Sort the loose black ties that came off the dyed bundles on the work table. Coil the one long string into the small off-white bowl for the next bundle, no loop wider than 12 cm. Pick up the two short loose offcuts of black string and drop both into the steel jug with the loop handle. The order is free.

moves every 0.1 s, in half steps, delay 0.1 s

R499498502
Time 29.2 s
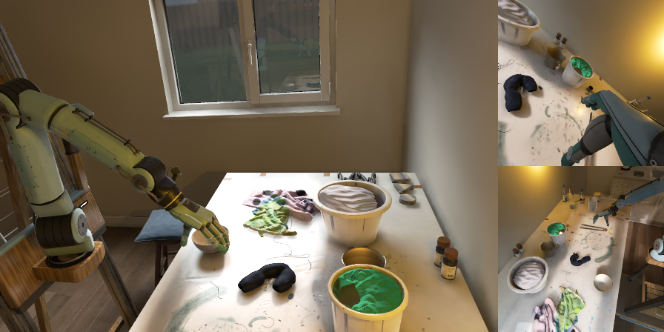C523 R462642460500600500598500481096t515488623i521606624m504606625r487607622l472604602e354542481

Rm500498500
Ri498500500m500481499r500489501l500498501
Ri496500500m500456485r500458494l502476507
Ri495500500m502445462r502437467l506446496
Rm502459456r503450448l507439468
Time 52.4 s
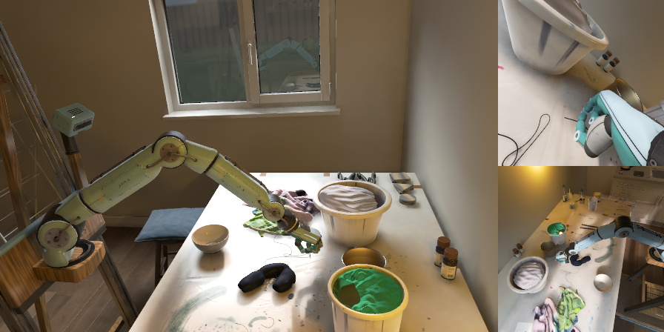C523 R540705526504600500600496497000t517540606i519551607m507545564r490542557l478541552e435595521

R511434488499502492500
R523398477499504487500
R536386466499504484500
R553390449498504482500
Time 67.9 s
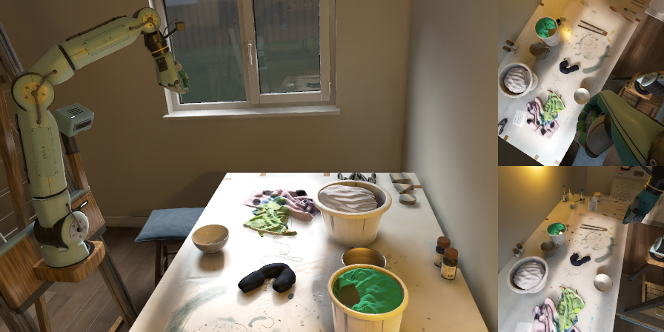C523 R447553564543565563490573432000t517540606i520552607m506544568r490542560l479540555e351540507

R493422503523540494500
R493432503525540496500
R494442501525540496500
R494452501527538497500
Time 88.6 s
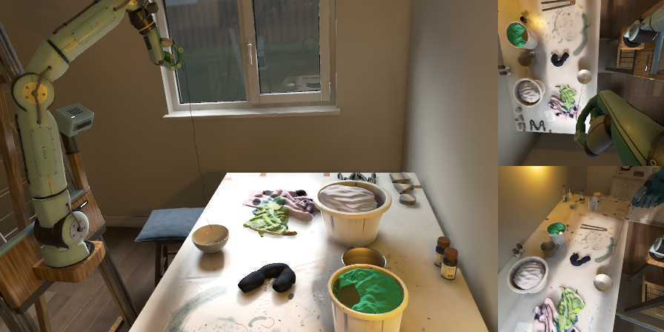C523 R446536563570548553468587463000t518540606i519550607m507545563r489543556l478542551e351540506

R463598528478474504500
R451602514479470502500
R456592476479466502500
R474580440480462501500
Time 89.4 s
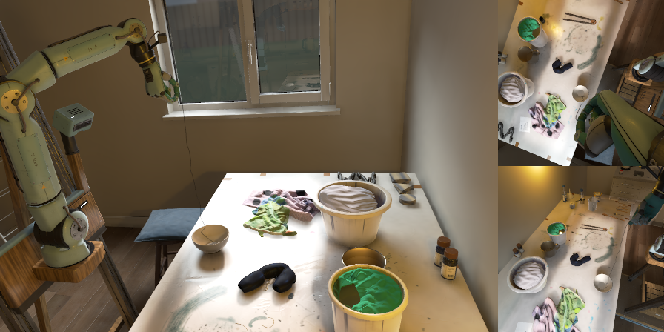C523 R442565555546563563488574434000t518540606i519550607m507545563r489543556l478542551e346540490

R593570528478454499500
R579570565478452499500
R541574598481452499500
R502576609481450499500
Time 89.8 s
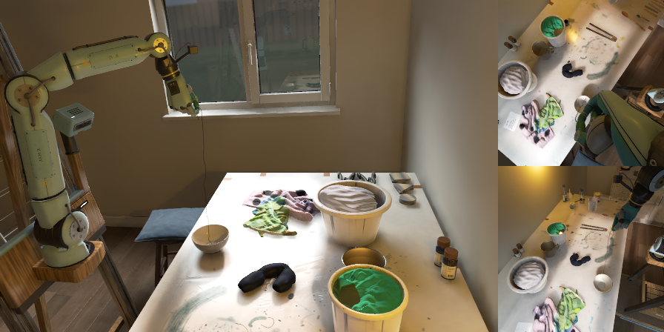C523 R457578560528571565508565425000t518540606i519550607m507545563r489543556l478542551e353540510

R451578600481448499500
R414580577480444501500
R386582530480442501500
R379582484482438502500
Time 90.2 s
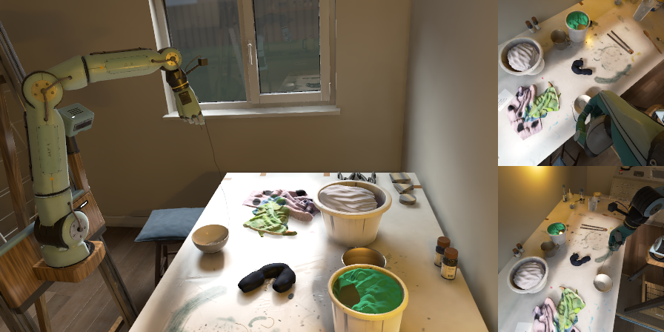C523 R448592576508578562532557424000t518540606i519550607m507545563r489543556l478542551e352540511

R401584433482434502500e475498380
R436586396480428503500e480502393
R490582378479420502500
R534576382479414502500
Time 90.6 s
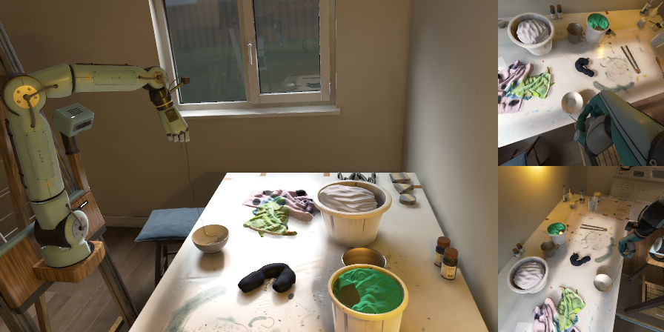C523 R432607564484585551559549437000t518540606i519550607m507545563r489543556l478542551e348540493

R570566410482414502500
R589558443483418500500
R600550480484420498500
R605544518485416497500
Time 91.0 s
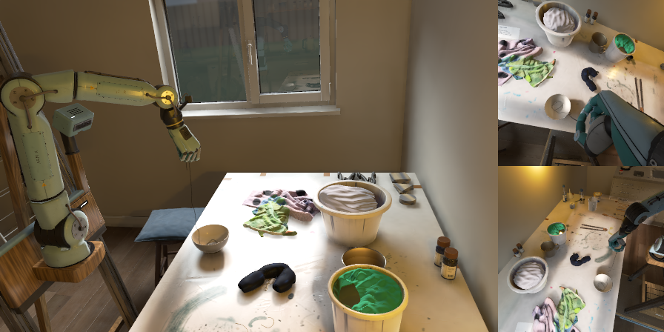C523 R443619549463588528583545468000t518540606i519550607m507545563r489543556l478542551e353540508

R599546555487412498500
R575548592488408499500
R537548614488406499500
R485546622491406499500
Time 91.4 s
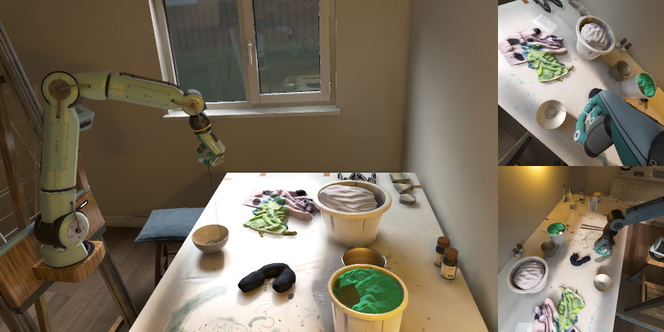C523 R458627557456590500589544509000t518540606i519550607m507545563r489543556l478542551e367547533

R440542607491408499500e496508527
R396542571493412500500e465488490
R378540524492414501500
R382540466493416503500
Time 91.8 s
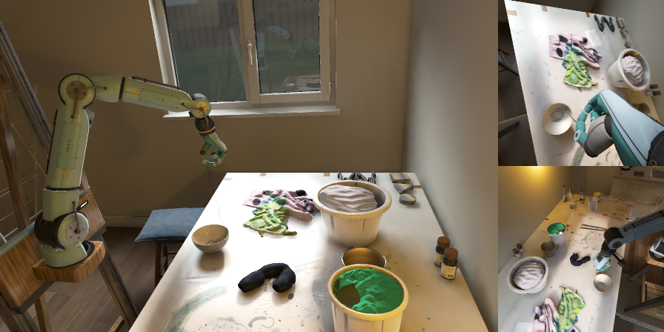C523 R451634572462589475575546547000t518540606i519550608m507545563r489543556l478542551e366548536

R410540420493418503500
R460540386495420504500
R512540379495422504500
R569540399495424504500
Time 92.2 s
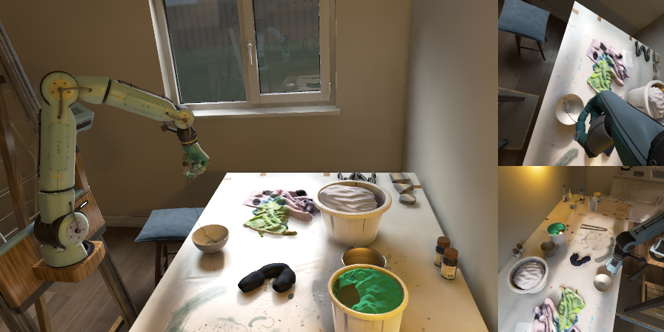C523 R436642558480587455539549578000t518540606i519550608m507545563r489543556l478542551e361543523

R607540438495426504500
R629540498497428505500e611554585
R621540554497428505500
R585542609498428503500
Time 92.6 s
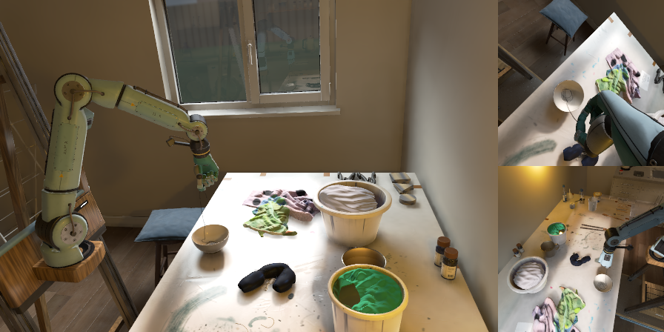C523 R455649550500585448502552585000t518540606i519550608m507545563r489543556l478542551e377550534

R531542637500426500500
R464544638500424500500
R409546612501418498500e469498527
R369550562501414498500e443474497
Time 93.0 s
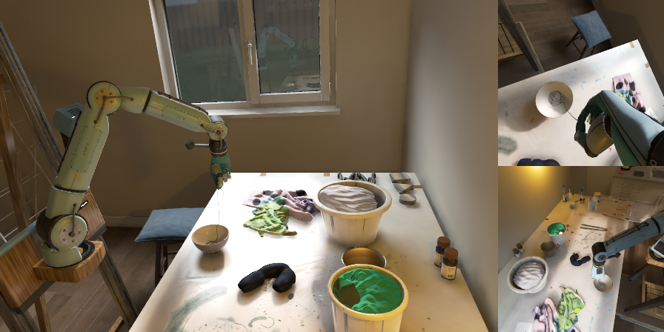C523 R460657571521585452465553577000t518540606i519550608m507545563r489543556l478542551e383556544

R356552504501408498500e435460467
R371556444500402500500e445456439
R404560401500396500500e465464431
R454564377500392503500
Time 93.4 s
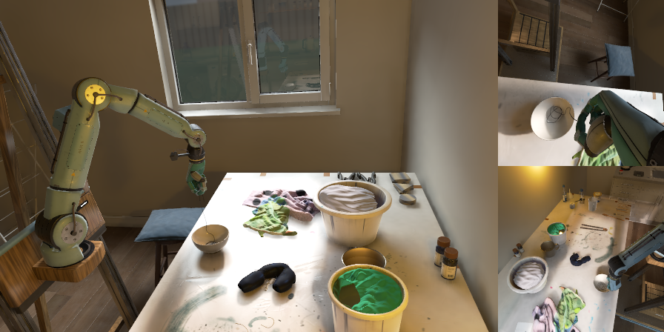C523 R438666572544585470430553547000t518540606i519550608m507545563r489543556l478542551e373549536

R496562380500394503500
R522550413500414503500
R532536447500436500500
R534526473500452500500
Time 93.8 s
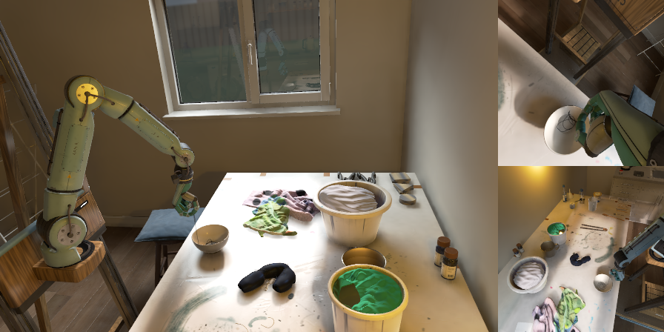C523 R437676555552585499415552501000t518540606i519550608m507545563r489543556l478542551e377549530

R535524478500458500500
R535522478499460502500e541514490
R536524484497458500500e556516466
R541526497498452499500e575520445
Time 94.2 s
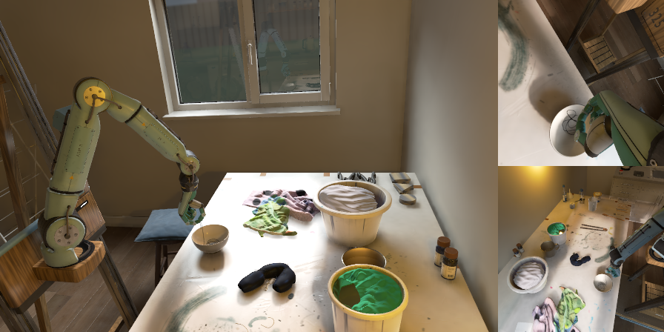C523 R443681552550585513417552479000t518540606i519550608m507545563r489543556l478542551e384551528

R546528511500446500500e588528430
R549530520502442501500e595538427
R546534532502434501500e603550423
R536542553500420500500e619572415
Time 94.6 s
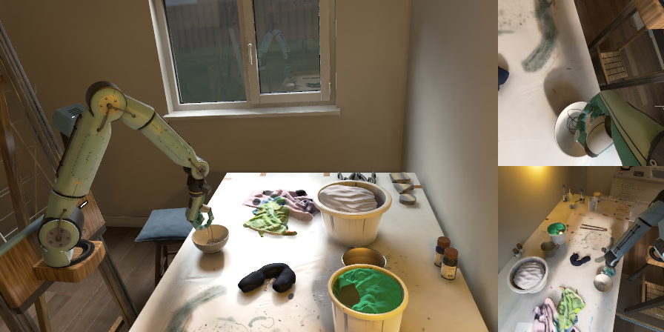C523 R451686554543586527428551454000t518540606i519550608m507545563r489543556l478542551e400557516

R518548569501408498500e631594404
R491550575501402498500e634616396
R471542563503408500500e620624396
R464530541503426500500e597618404
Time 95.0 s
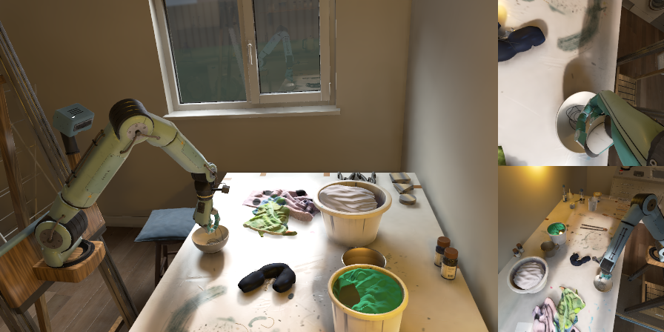C523 R453695565523586545461551423000t518541606i519550607m507545563r489543556l478542551e422575499

R465522519503444500500e579616409
R465518505501454498500e574634405
R468516500501462498500e569650409
R480508501501476498500e548616436
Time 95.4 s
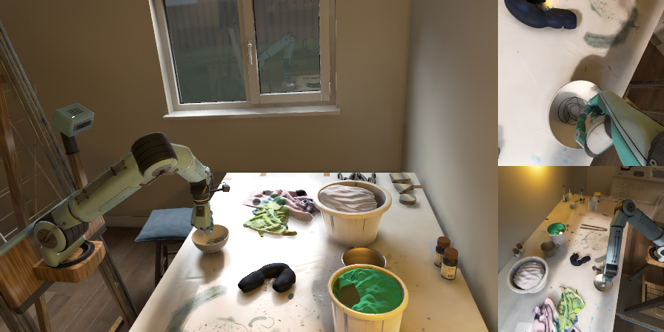C523 R446699569505586551489551415000t517540606i519550607m507545563r489543556l478542551e436597483

hold
Ri501494496m500500499
Rt500502498i500499499m500500498r500501499l500501499
Rt500501498i500500499m500500501r500500501l500500501
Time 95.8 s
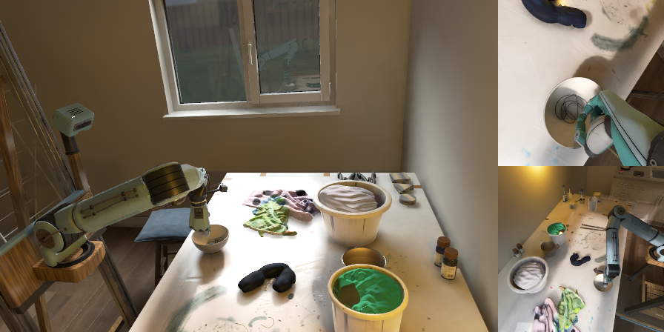C523 R444700569502585552496552415000t517540606i519551607m507545562r489543556l478542551e439605479

R498490499t500500499i500501499e499500494
R498462499t500494501i499508501l500500502e501514481
R498430499t500487500i498518501m500497506r500498506l501499503e501524467
R497398500t499480501i498518500m499498509r500498508l501498505e503534461
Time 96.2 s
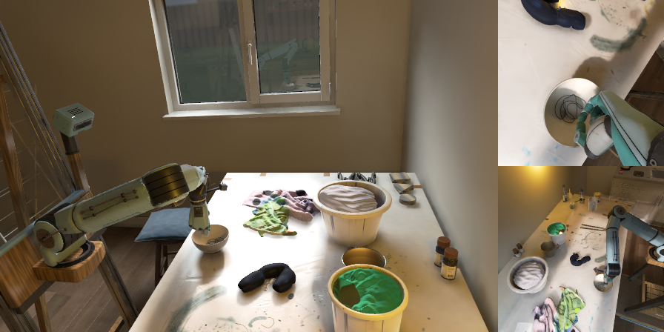C523 R444697569502585552496552415000t517537606i519556608m507545564r490543557l478542552e439605478

R497380500t499484500i498516499m499499509e503532468
R497374500t500490501r500499504e502522477
R497382500t500497500r500500502l500500502e501512488
R497400500i500501500e500502497
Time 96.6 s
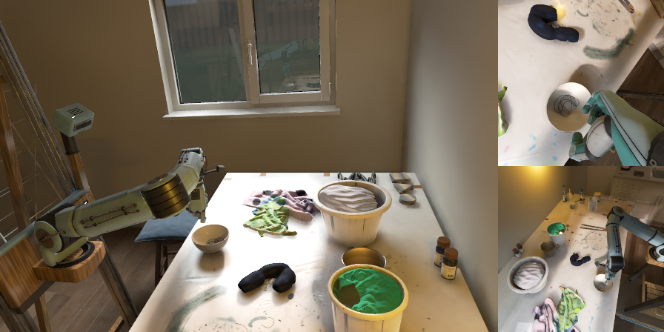C523 R444675569502585552496552415026t517518607i516575607m506543574r490540565l478540557e439611472

R497424500e500500500
R499454502t500501499i500499500l500500501
hold
R499492502
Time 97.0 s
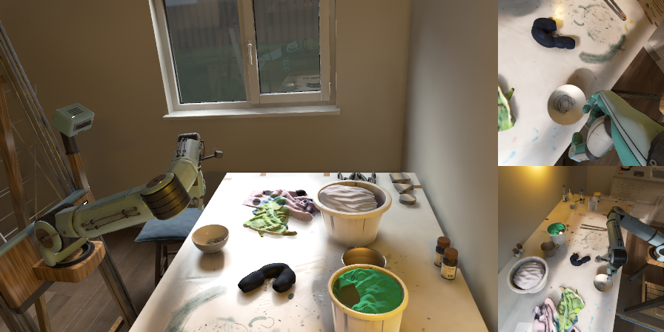C523 R444666568502586552496552415025t517519606i516575607m506543574r490541566l478540558e439611472

Rl501499501
hold
R497498500
hold
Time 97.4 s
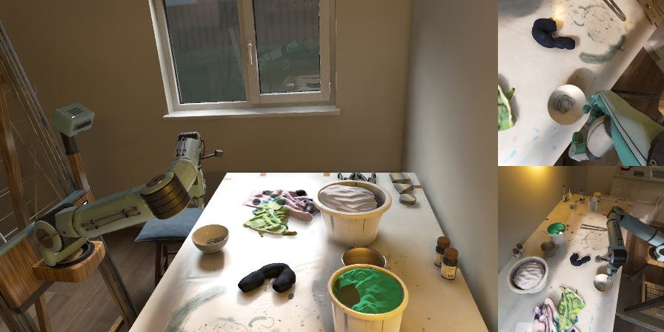C523 R444665569502585552496552415024t517519606i516574607m506543574r490541566l479539560e439610472

hold
hold
hold
hold
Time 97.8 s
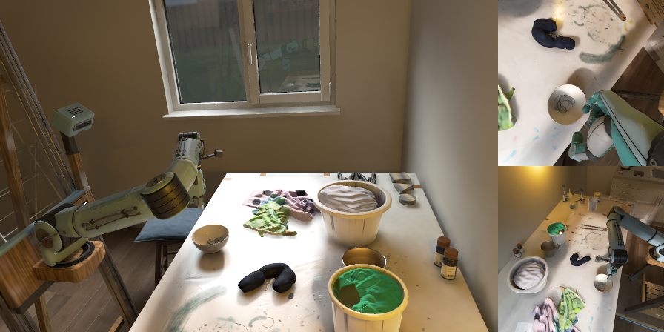C523 R444665569502585552496552415024t517519606i516574607m506543574r490541566l479539560e439610472

hold
hold
hold
hold
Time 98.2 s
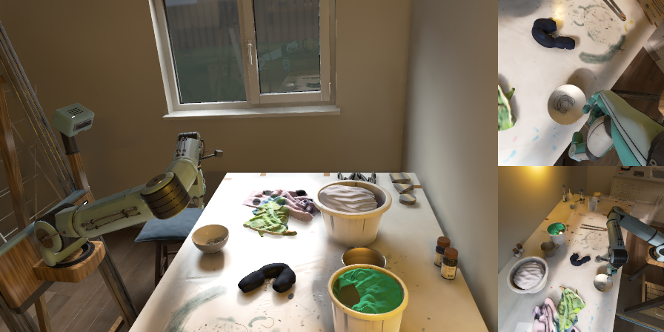C523 R444665569502585552496552415024t517519606i516574607m506543574r490541566l479539560e439610472

done
